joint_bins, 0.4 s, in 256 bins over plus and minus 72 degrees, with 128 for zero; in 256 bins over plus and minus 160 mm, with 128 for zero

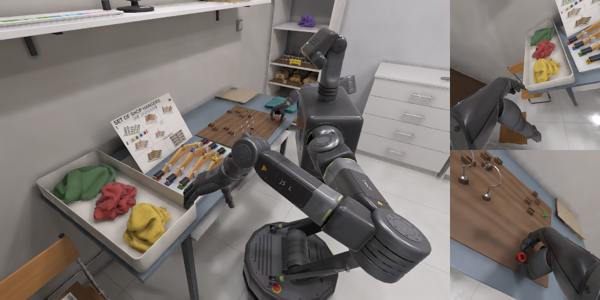R joints 99 133 -120 96 97 -28 -21, 131 -674 30, 0 0 -100, 91 -41 0, 29, tips 15 25 124, 24 69 125, 6 69 125, -10 40 66, -21 39 59. L joints 66 101 -42 131 86 -71 36, 354 380 295, 0 0 -100, -100 0 0, 96, tips 15 12 123, 21 -106 124, 4 -106 125, -13 -107 122, -28 -104 102. Torso joints 250. Base. Camera 233 851 806, 14 -81 -57, -99 -17 0

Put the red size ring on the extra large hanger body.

129 128 127 128 128 129 128 40 128 131 128 128 124 128 128 123 128 128 128 128 128 128 128 128 128 128 128 128 128 128 255 128 128 128 128 128 128 128 128 128 128 128 128 128 128 128 128 128 128 128
